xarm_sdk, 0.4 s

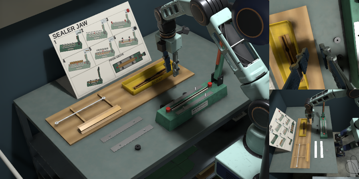R 590 -94 100, 2 -10 -99, -100 -5 -1, 32. Base. Camera -523 875 1151, 65 -45 -61, -61 -79 -8
arm.set_servo_cartesian([589.7, -93.9, 99.5, -179.3, -6.0, -87.3])
arm.set_gripper_position(200)
base.move(0.0, 0.0, 0.0)

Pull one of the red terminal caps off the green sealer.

arm.set_servo_cartesian([495.0, -132.4, 119.2, -179.7, -11.5, -88.6])
base.move(0.1, 0.0, 0.0)
